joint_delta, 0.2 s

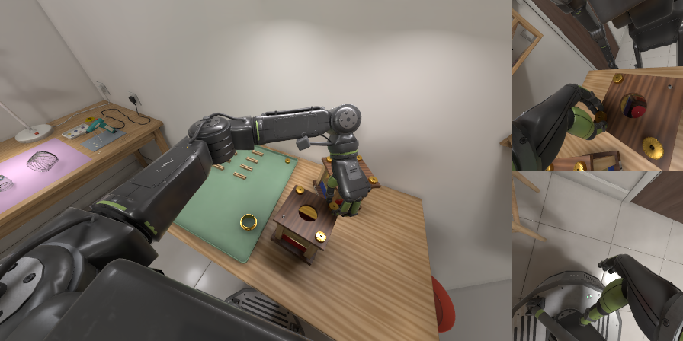R joints -35 14 -4 41 -92 8 -135, -63 -312 445, 37 52 -77, -38 -67 -64, 96, tips 15 -12 123, 21 106 124, 4 106 125, -13 107 122, -28 104 102. L joints 84 3 -81 72 118 -86 -75, 391 -99 1016, -1 0 -100, 80 60 -1, 19, tips 16 -29 125, 24 -63 125, 6 -64 125, -10 -42 56, -22 -42 51. Torso joints 457. Base. Head 19 48. Camera 96 23 1425, 63 22 -74, 32 -95 0

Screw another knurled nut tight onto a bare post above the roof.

Ri500500500r500500500 L502494499492498490486507t500504500i500495500m500494500r500501501l501501501 B500500500
